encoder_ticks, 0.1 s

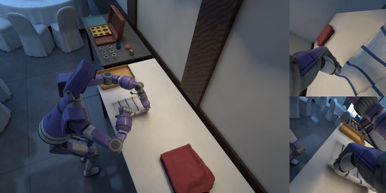R joints 98 54 -72 119 97 -64 -31, 414 -82 83, 0 0 -100, 1 100 0, 0, tips 14 41 124, 22 49 125, 3 49 126, -13 47 122. L joints 111 8 -80 53 98 -58 -56, 642 -77 83, 24 1 -97, 0 100 1, 0, tips 12 -42 125, 20 -52 126, 4 -52 126, -13 -47 122. Torso joints 381. Base. Camera 198 -1021 1416, 27 61 -75, 93 -37 4
3160,2659,1233,3398,3151,1325,1698,0,14,41,124,22,49,125,3,49,126,-13,47,122,3308,2138,1135,2655,3160,1393,1408,0,12,-42,125,20,-52,126,4,-52,126,-13,-47,122,381,0,0,2048

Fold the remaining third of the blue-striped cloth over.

3183,2618,1227,3397,3129,1302,1752,0,21,83,100,18,25,113,5,35,118,-13,47,122,3302,2177,1155,2686,3173,1387,1393,0,17,-65,116,19,-36,120,5,-44,122,-13,-47,122,381,0,0,2048
